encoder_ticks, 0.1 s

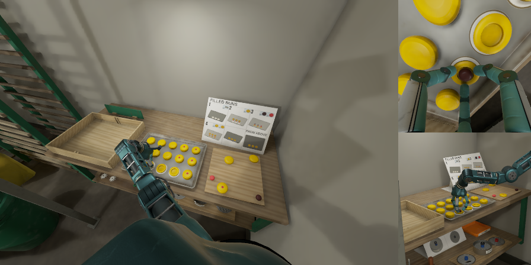R joints -89 48 50 -34 -76 -122, 152 580 828, 0 0 -100, -85 -53 0, 36, tips 0 -26 152, 23 14 152, -23 13 152. Torso joints 620. Base. Head 47 45. Camera 85 60 1518, 48 52 -71, 74 -68 0
1039,2598,2621,1666,1180,663,36,0,-26,152,23,14,152,-23,13,152,620,0,0,2048,2588,2561

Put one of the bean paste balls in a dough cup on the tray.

1038,2598,2620,1666,1180,663,50,0,-30,152,31,18,152,-31,18,152,620,0,0,2048,2588,2561
